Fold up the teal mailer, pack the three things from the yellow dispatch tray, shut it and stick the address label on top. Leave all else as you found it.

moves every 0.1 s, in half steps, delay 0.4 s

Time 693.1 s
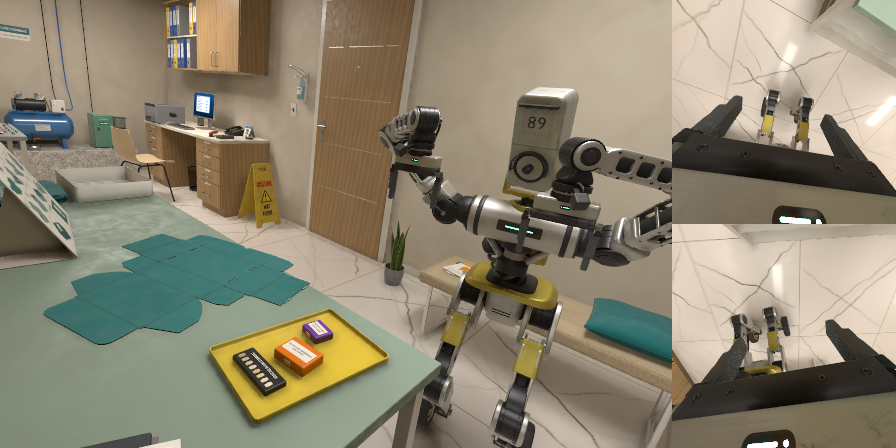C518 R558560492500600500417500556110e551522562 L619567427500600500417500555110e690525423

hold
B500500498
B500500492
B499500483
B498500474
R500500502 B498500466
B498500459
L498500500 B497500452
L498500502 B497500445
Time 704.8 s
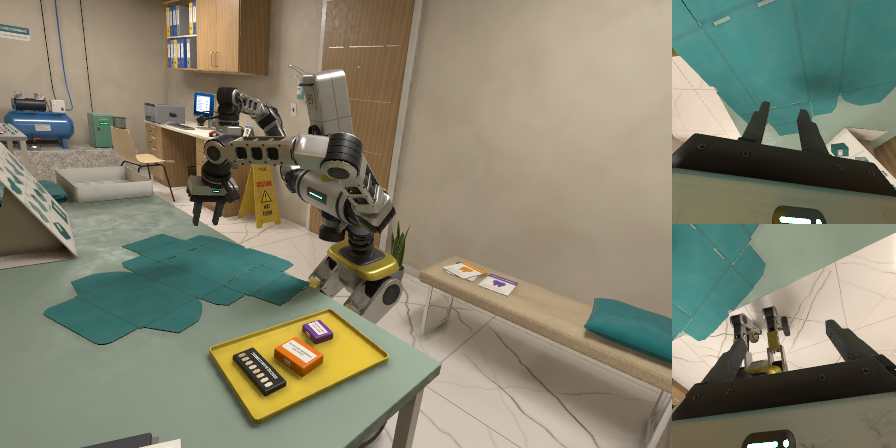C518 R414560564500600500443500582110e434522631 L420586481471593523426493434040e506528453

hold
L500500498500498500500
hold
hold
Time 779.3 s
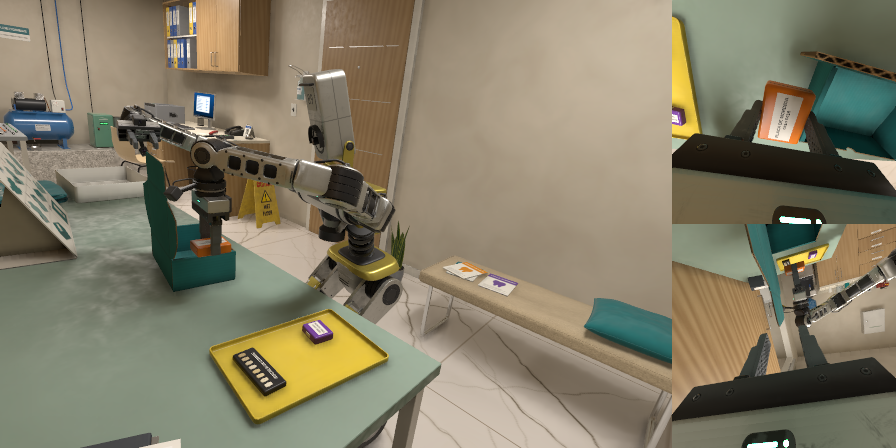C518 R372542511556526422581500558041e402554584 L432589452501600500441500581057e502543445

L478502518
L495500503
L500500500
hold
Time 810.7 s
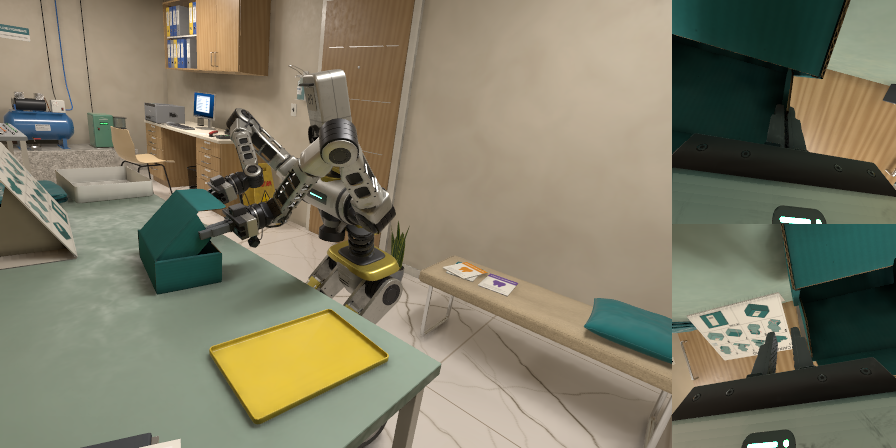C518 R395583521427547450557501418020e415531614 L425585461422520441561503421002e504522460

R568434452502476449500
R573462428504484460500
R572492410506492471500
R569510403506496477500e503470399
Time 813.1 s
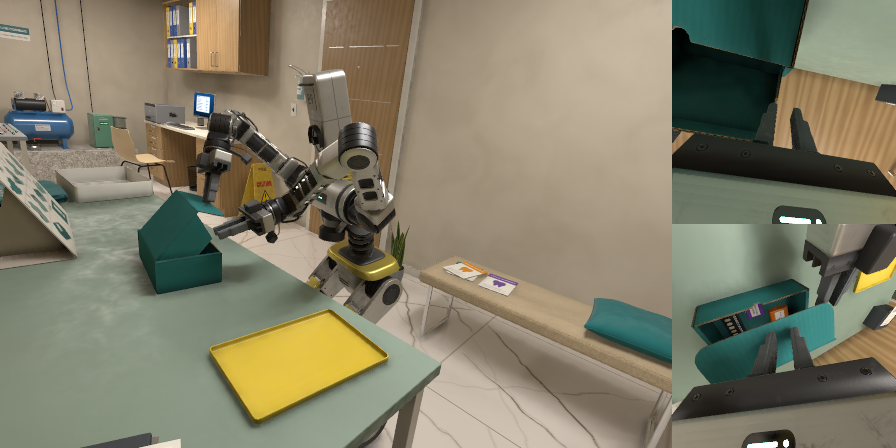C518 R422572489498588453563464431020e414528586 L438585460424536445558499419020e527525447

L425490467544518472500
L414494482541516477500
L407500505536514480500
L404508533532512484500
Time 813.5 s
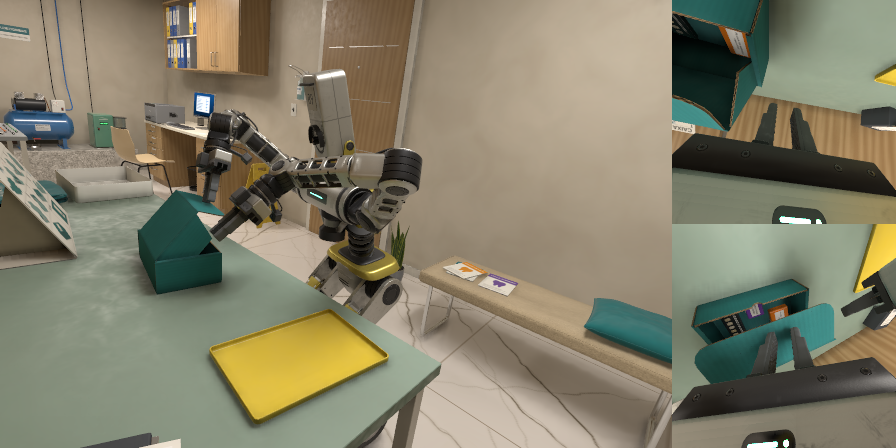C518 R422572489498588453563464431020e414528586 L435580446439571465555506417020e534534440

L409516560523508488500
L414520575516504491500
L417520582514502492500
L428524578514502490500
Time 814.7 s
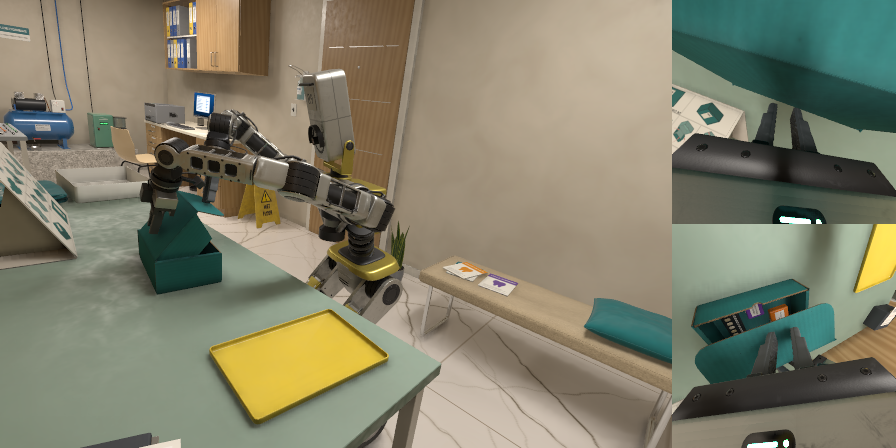C518 R422572489498588453563464431020e414528586 L393588470467592519549534420020e483546459

R504530509500498500500 L505506505500498500500
R503540507 L505506505
R498542502 L505506505
R493540497 L503508505
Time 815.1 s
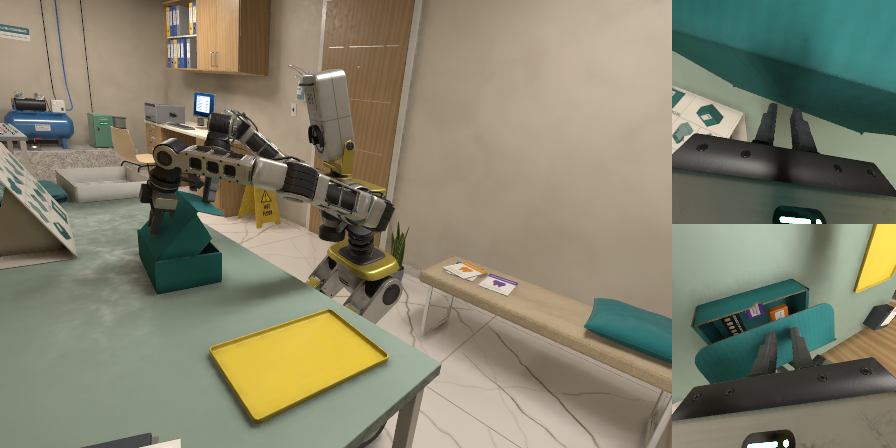C518 R422573489498588453563464431020e414528586 L393589471467592519549534420020e483546459

R487536491 L504508503
R484526489 L504508503
R482520488 L504510503
R485516491 L504510503
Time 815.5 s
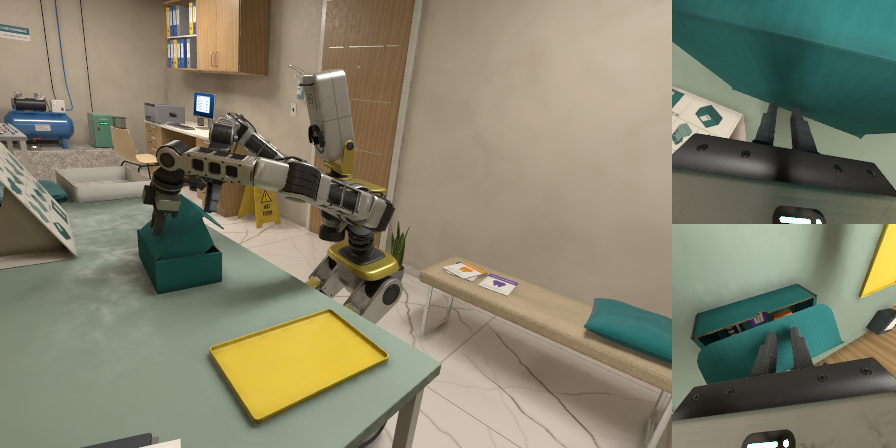C518 R422581489499588453563464431020e412531587 L394590472466592518550534420020e484546458

R491516492 L504512503
R496520497 L506514503
R502524500 L506516503
R506522503 L505518505
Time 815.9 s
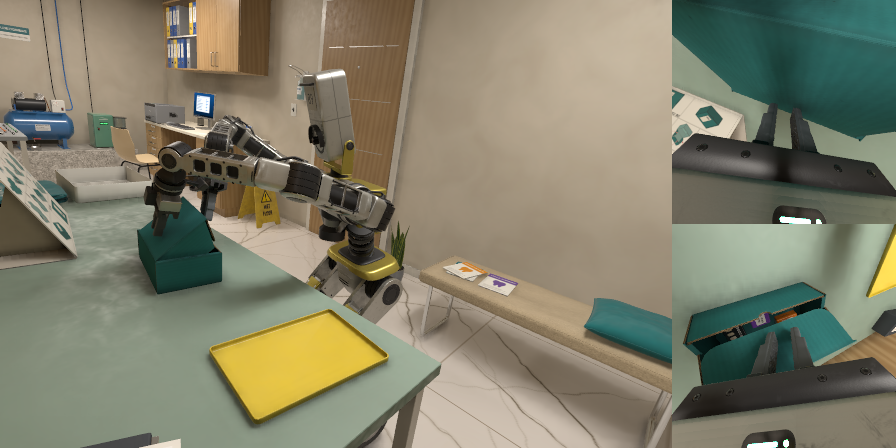C518 R419586488499588453563464431020e410533585 L394590472466592518550534420020e485546457

R509518506 L505520505
R509516506 L506520503
R509512508 L504520503500500498500
R518494522498500502500 L502520502
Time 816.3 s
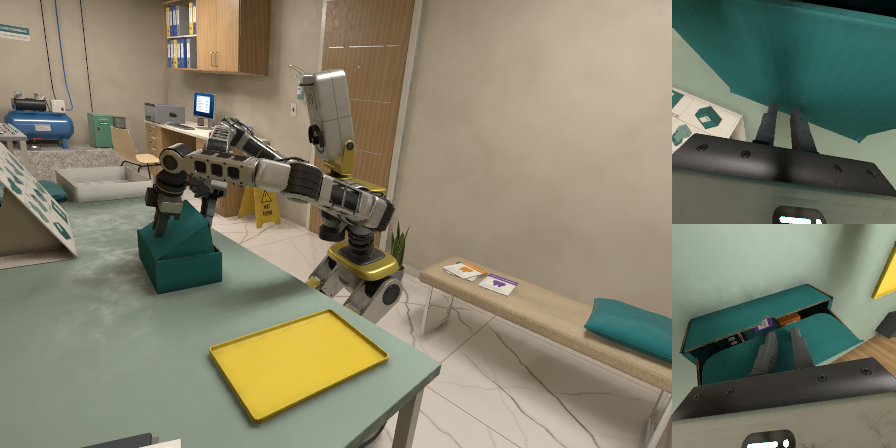C518 R420591488499588453563464431020e410535585 L395591472466592518550534420020e486546456

R523472539497500506500 L502520502
R495470558492500511500 L502520500
R458480573489500516500e504498598 L500522500
R440486580486500520500 L498522500e498502502
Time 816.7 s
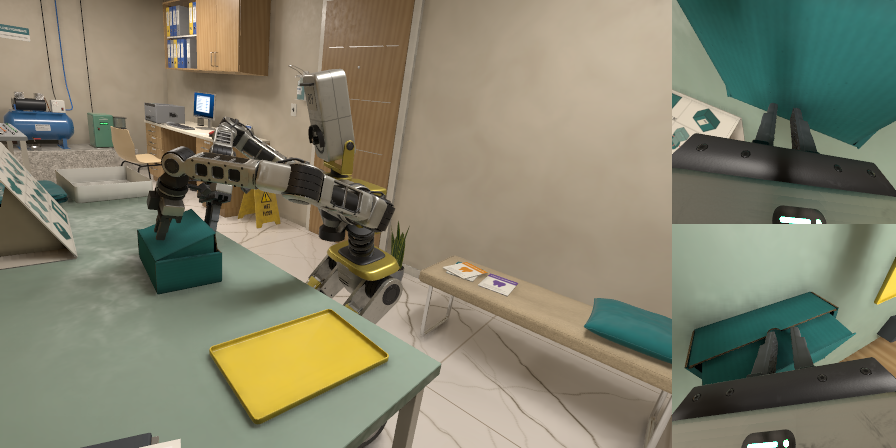C518 R423593491498588453563464431020e410534587 L396593473466592518550534420020e486546455

R440484580486500520500 L498518500
R440486580486500520500 L498514500
R443486575490498522500 L496504497
R463480546507484536500 L488472490494500509500
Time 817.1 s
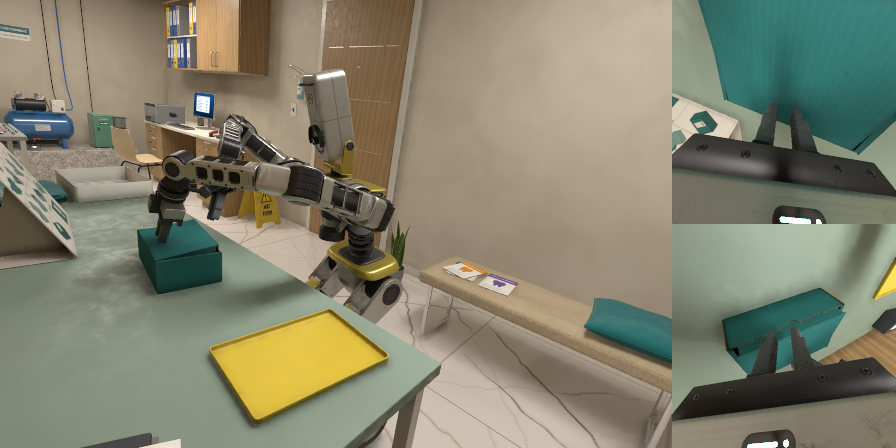C518 R417587506488583446567466434020e411533606 L396596473467592518550534420020e486547455

R484472517525470550500e513470494 L486438475489500516500
R496468501532464557500e515452472 L520428447487500514500
R496468501533464559500e516454470 L557442423486498508500
R494468501533464559500e515460472 L581456407487496504500
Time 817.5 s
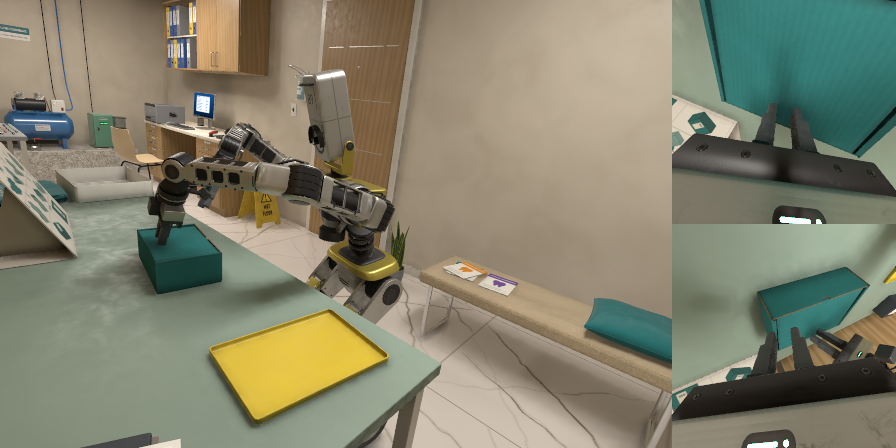C518 R406584521476577441576477439020e413541625 L395595472465592517549533420020e486546456

R494466499534464557500e517462477 L591462409490500500500
R494466499534464557500e518466481 L593470430488512498500
R494464499532464557500e519470487 L589478458486528497500
R496464501532462557500e520474492 L581486491482552497500
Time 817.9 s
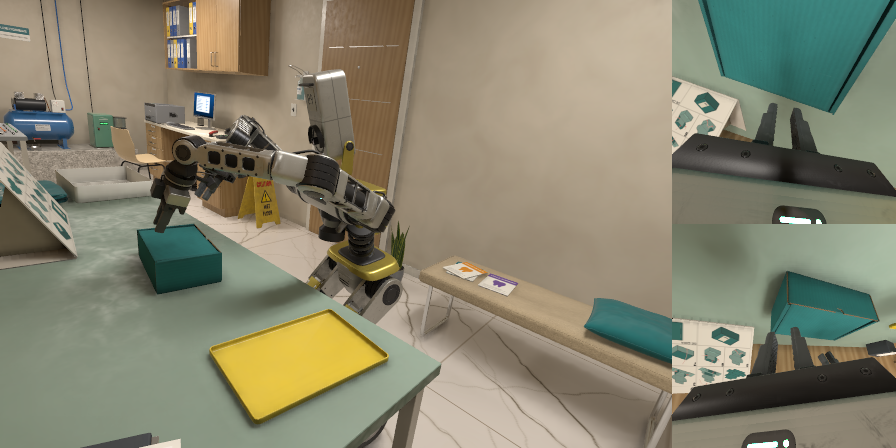C518 R405577522457575450589527463020e416532620 L405581457458590507548529417020e500539449

R496464499534462557500e509486494 L571492513481572492500
R496464497534464557500e499498496 L568496529481580490500
R496468497531466553500e502498500 L569498535483582491500
R498480498518478534500 L569498535483582493500
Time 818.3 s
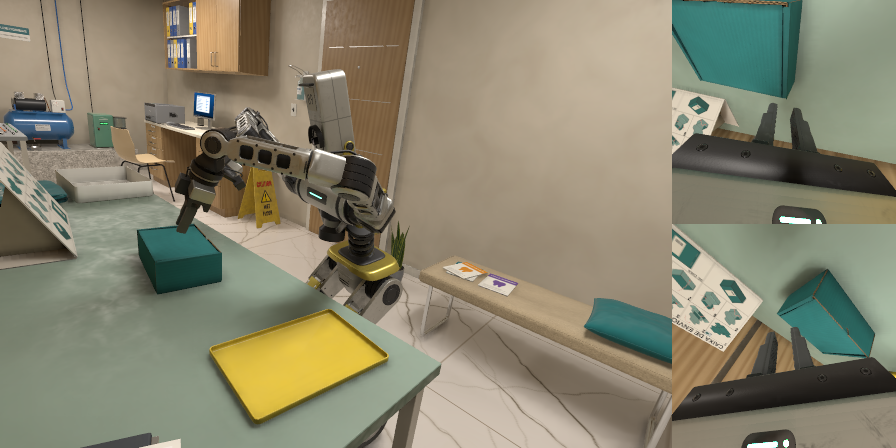C518 R404569521439564453573568499020e420525617 L424576447460591506529519406020e517538441

R500492500 L569498535481582492500
L569500535481582492500
L571498534481582490500
L571498532481580490500e523498498
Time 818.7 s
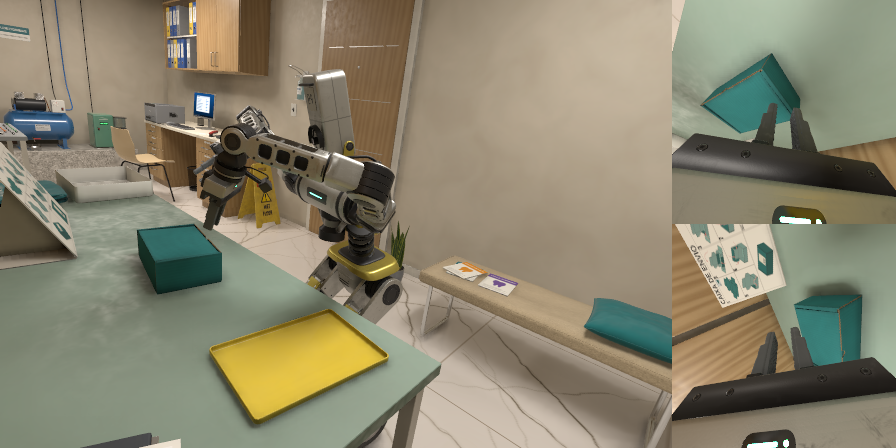C518 R403562521429550450541586529020e421524617 L439575454472595514471505405020e524540438

L569498532483580491500e520496500
L569498532483582491500e516498499
L567496531481582492500
L566496529481580492500
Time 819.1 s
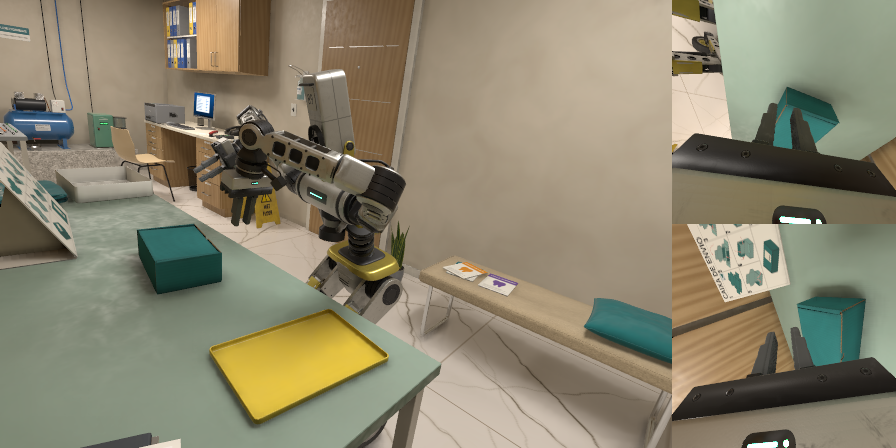C518 R403562521429550450541587529020e421524617 L454575461486598513421497439020e529541437

L560496526483572493500
L537498517491546494500
L515500507496518497500
hold
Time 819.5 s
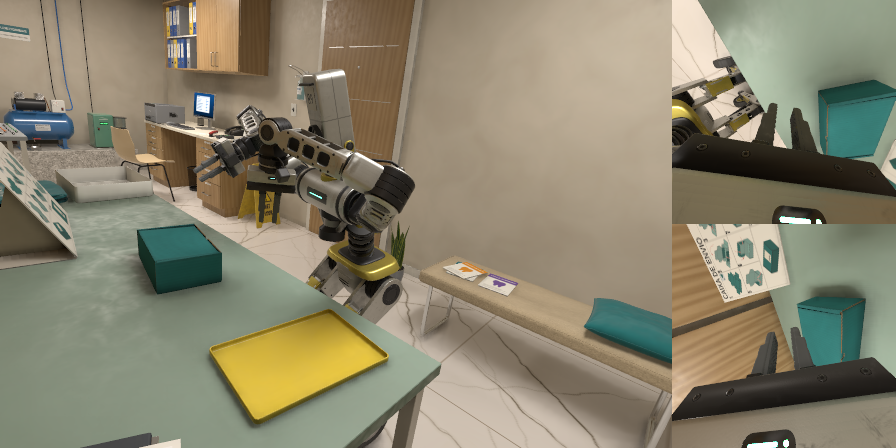C518 R403562521429550450541587529020e421524617 L469574468497600504400497496020e533541436

L500500500
hold
hold
B499500502
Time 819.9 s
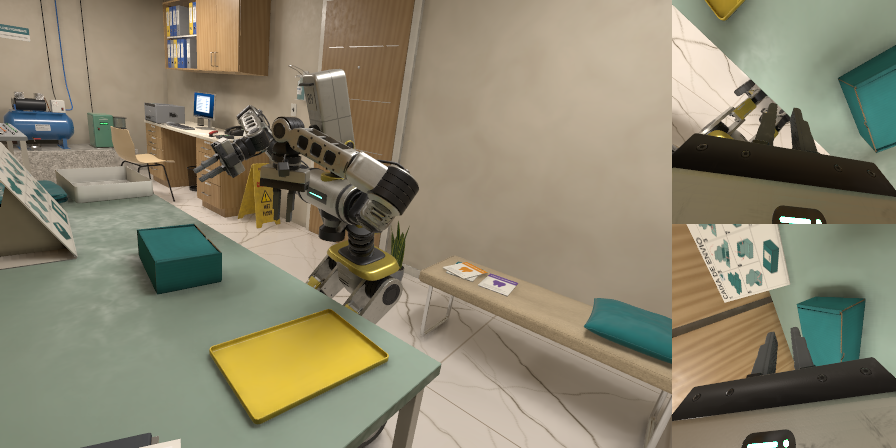C518 R403562521429550450541587529020e421524617 L475574470500600499401500517020e534541436

B498500509
B496500518
B494500528
R500500498 B492500538
L502500500 B490499547
B488499554
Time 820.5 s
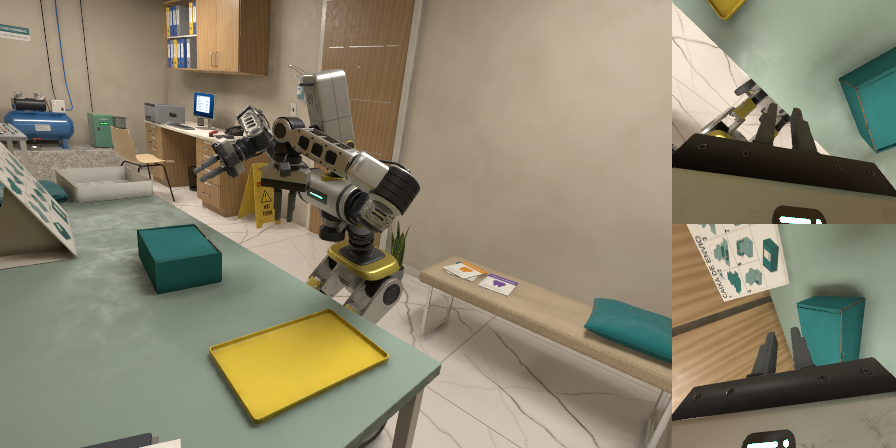C518 R404562519430550449541587529020e420524615 L476574470500600500401500515020e538541437

B487499561
B486499567
R502500498 B485499572
L502500500 B484499576
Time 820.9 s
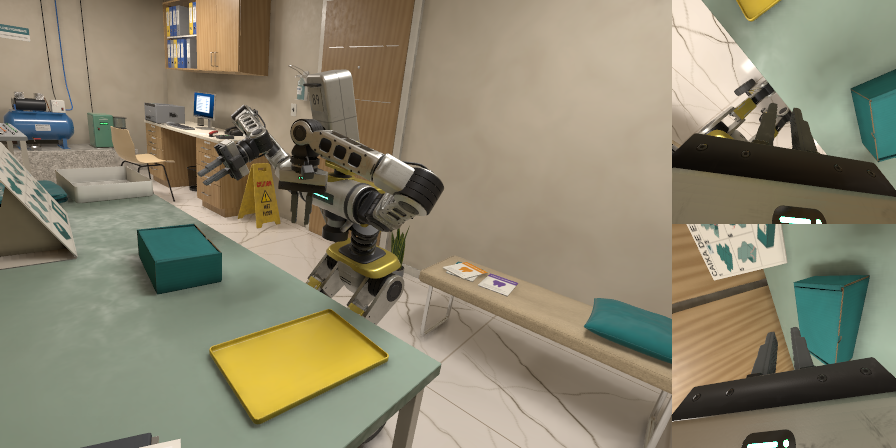C518 R413562508437550441537587534020e416524604 L490574468500600500400500503020e558541444

B483499579
B483499580
B483499580
B484499579
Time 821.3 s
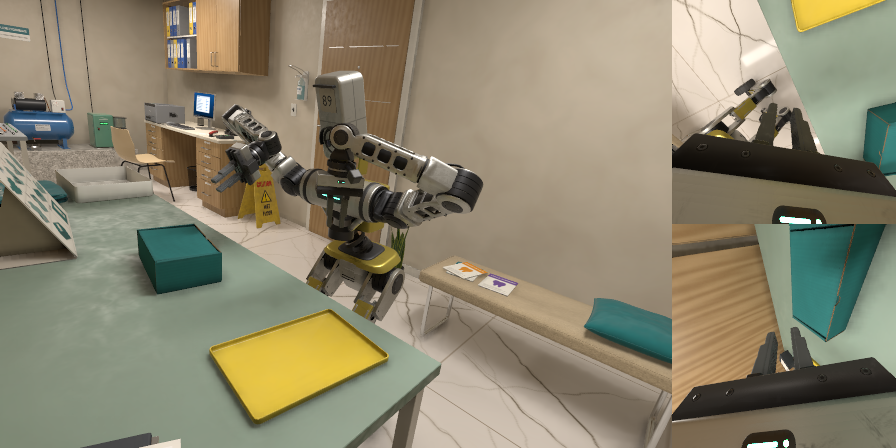C518 R430562492451550429529587541020e414524585 L514574469500600500402500482020e586541460

B484499577
B484499574
B485499570
B487499564
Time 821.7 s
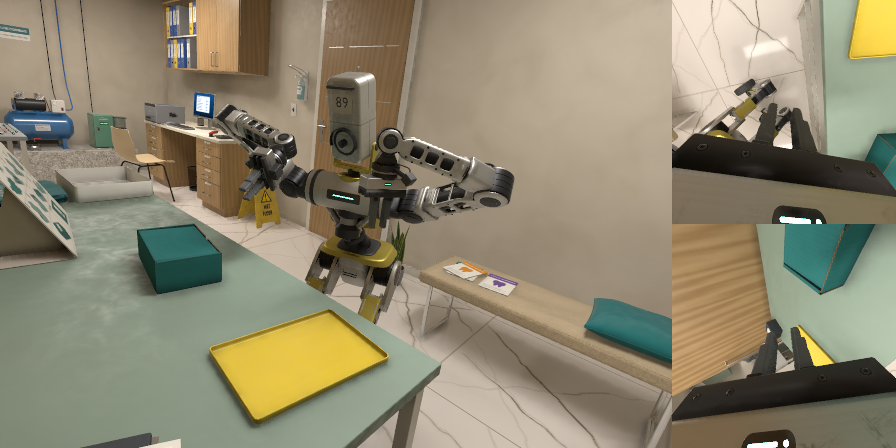C518 R454562478469550419518587547020e415524565 L541574476500600499409500459020e612541485

R498500500 B488499557
B489499549
L498498500 B491500541
B494500532
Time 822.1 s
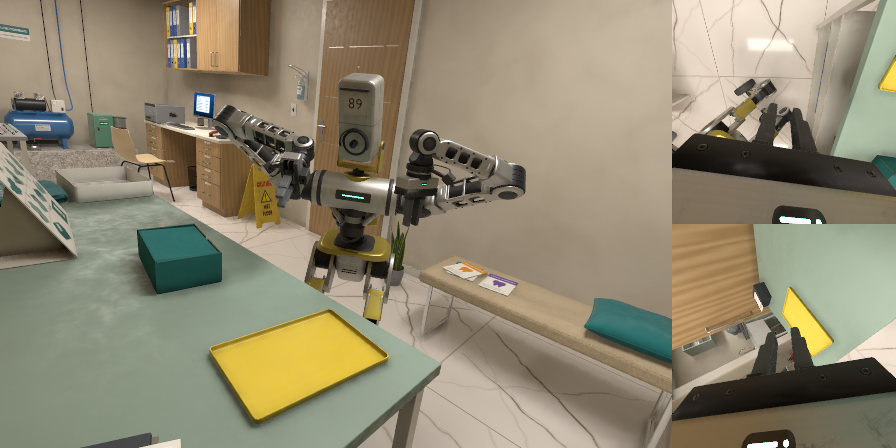C518 R477562471488550414507587550020e420524548 L563574489500600499420500440020e630541512

B496500523
R498500500 B497500513
R496500501 L498500498
hold
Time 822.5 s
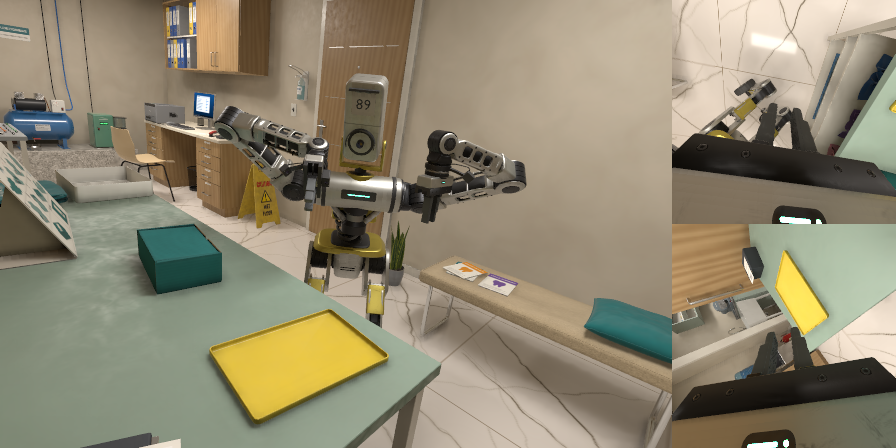C518 R493562470500550413500587550020e425524538 L575574499500600499429500429020e638541529

hold
hold
R502500500
hold
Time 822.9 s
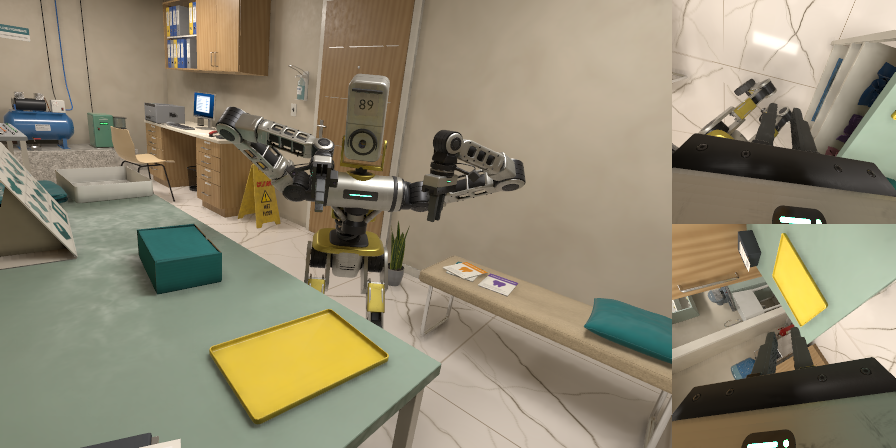C518 R496562470503550413499587550020e426524537 L578574501500600499432500427020e639541532

hold
hold
B501500502
B507500509
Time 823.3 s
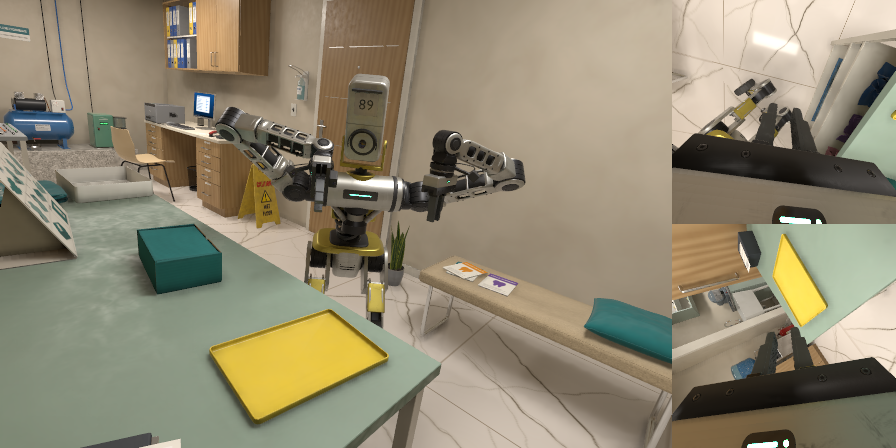C518 R496562469503550413499587550020e426524537 L578574501500600500432500427020e639541532

B517500522
B527501535
R503502496 L502502498 B536502547
B543502556
B549503564
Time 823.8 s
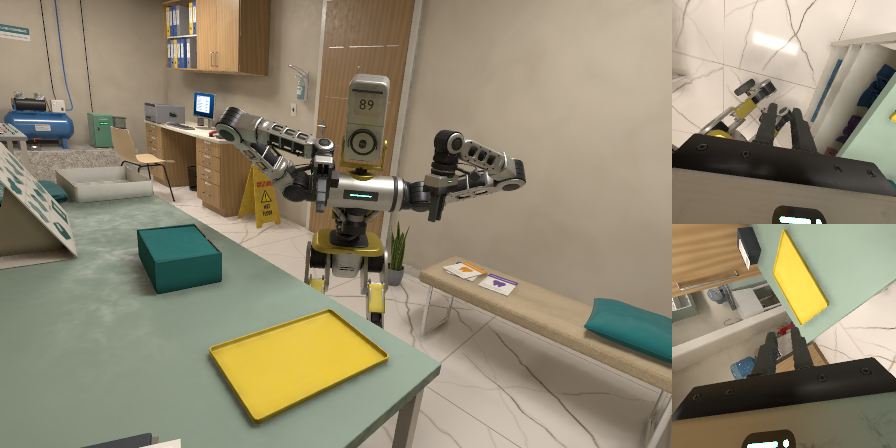C518 R499562466506550414497587550020e427524530 L580574499500600499434500425020e640541532

B553503571
B556504575
R502500500 B557504576
B557504574
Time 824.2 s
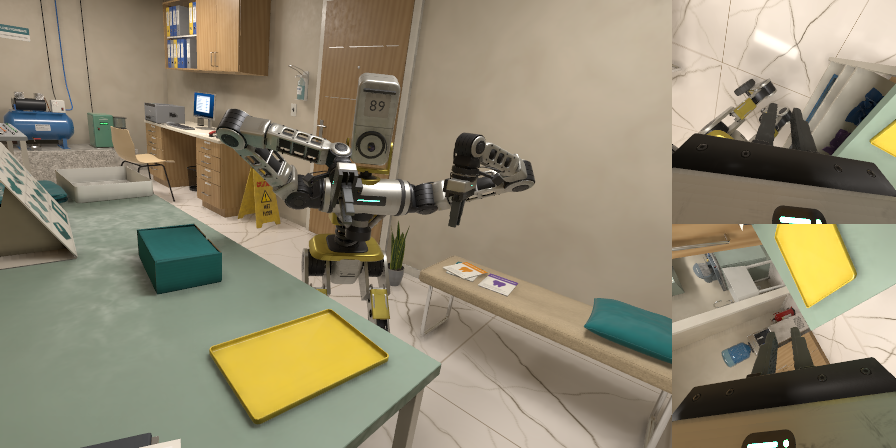C518 R521562444520550416489587549020e439524497 L595574491500600499447500415020e649541534

B554504571
B549503566
B543502558
B536502548
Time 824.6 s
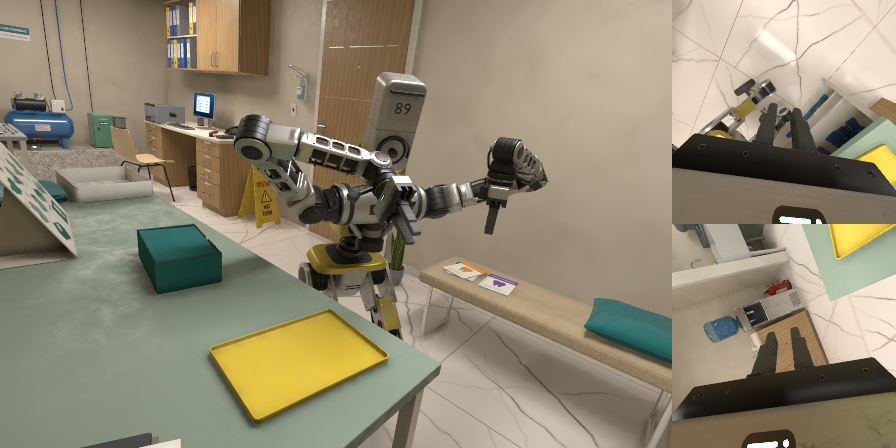C518 R556562422538550422478586545020e465524454 L617574484500600500468500405020e660541538

B528501537
R498498502 B519500525
B509500512
R496498499 L498498500
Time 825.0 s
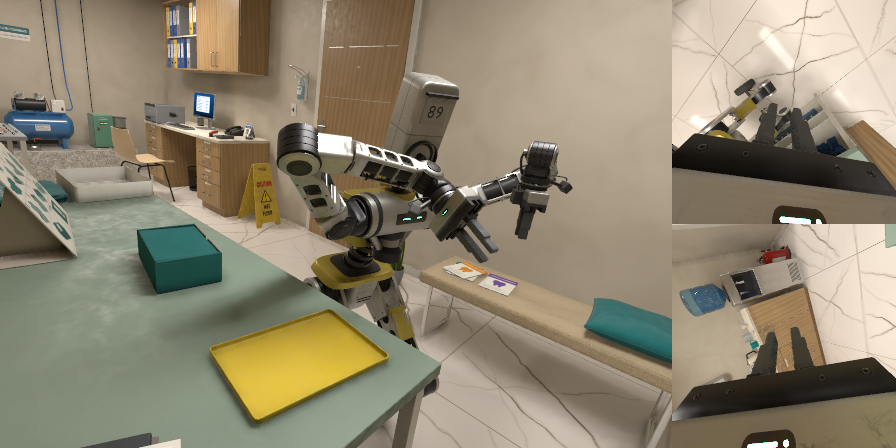C518 R587562410551550430470586541020e491524426 L636574482500600500485500401020e668541543

hold
R498500500
hold
hold
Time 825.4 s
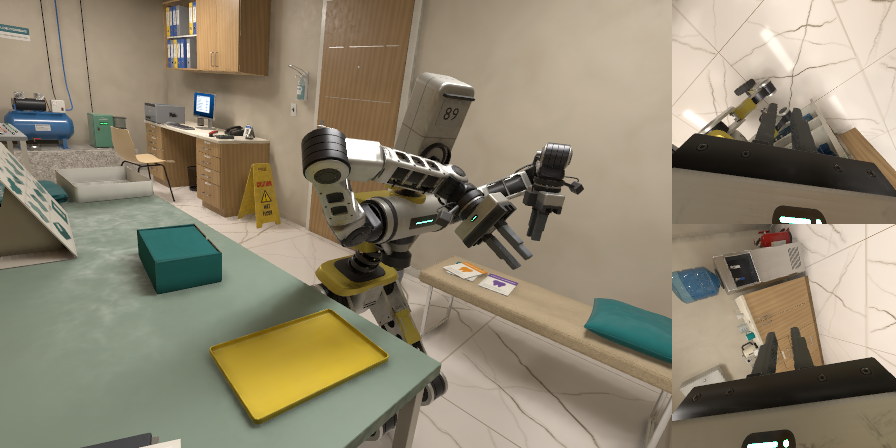C518 R595562408555550433469587539020e498524419 L641574482500600500490500401020e670541544

R452510464502522500510e480524486
R404520427502546500500e459542480
R386526413502554498500e452544487
R386524417502556498500e456550485
R383524419502556500500e458554486
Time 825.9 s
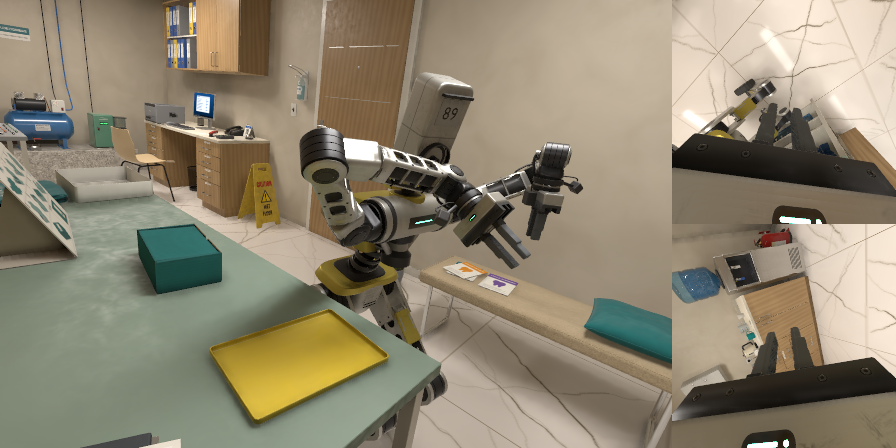C518 R593562407553550432469587540020e496526418 L641574482500600500490500401020e670541544

R384526417504556501500e459548492
R383524419504558501500e462542497
R383524421502558500500e465540500
R385524421502556500500e469540500
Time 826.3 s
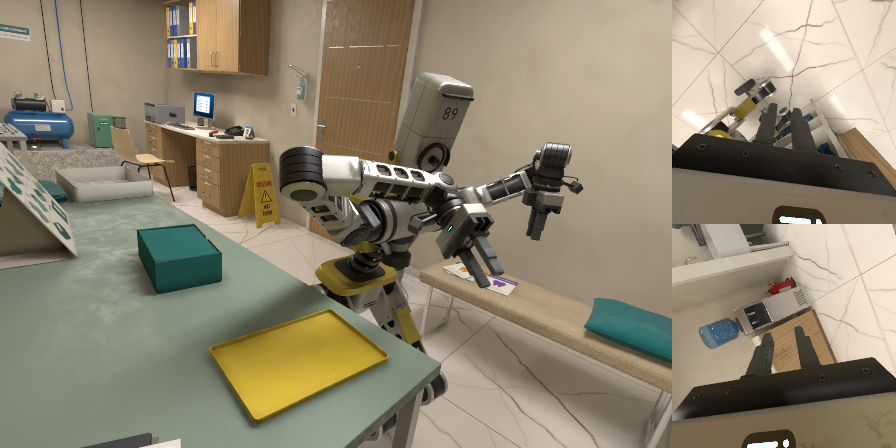C518 R569567389524551418488586550030e486538415 L641574482500600500490500401020e670541544

R384524423502556500500e473536501
R384524425502556500500
R384524425502556500500
R384526427502556500500
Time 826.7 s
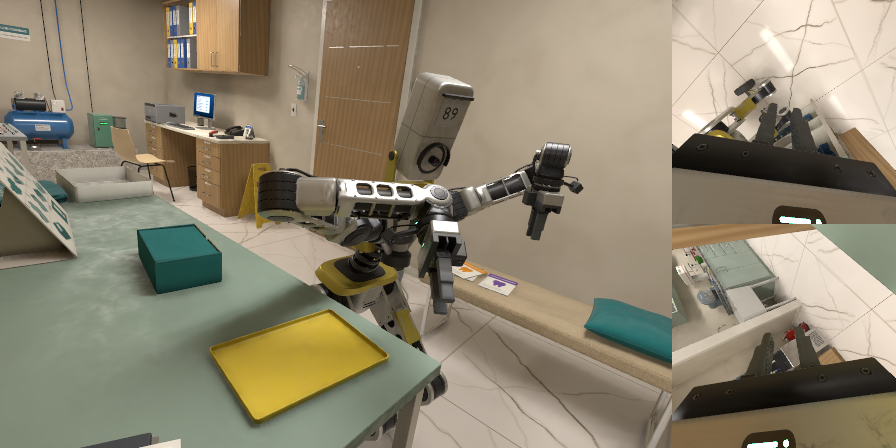C518 R544573372489554416510584553030e478547414 L641574482500600500490500401020e670541544

R386526427502556500500
R387524430502556500500
R389524430502556500500
R393522431502554500500e533506478
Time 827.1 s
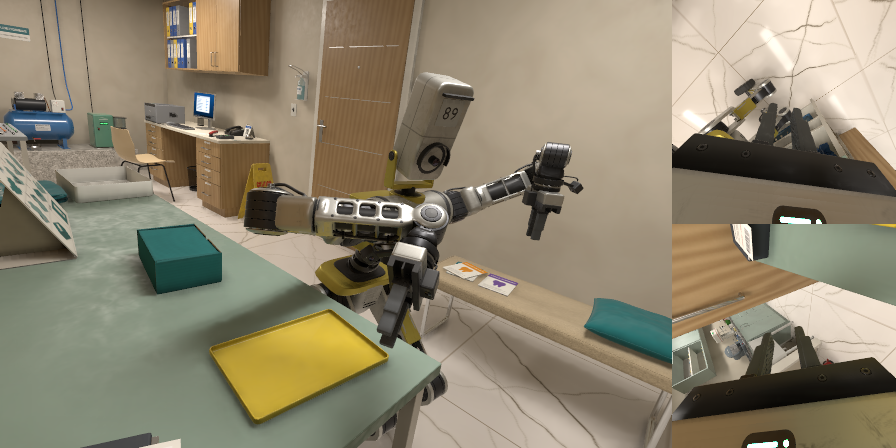C518 R519578355457556429531583546030e474554414 L641574482500600500490500401020e670541544

R404520439502548500500e540508473
R440514460500530500500e532502480
R475504483498514500500
hold
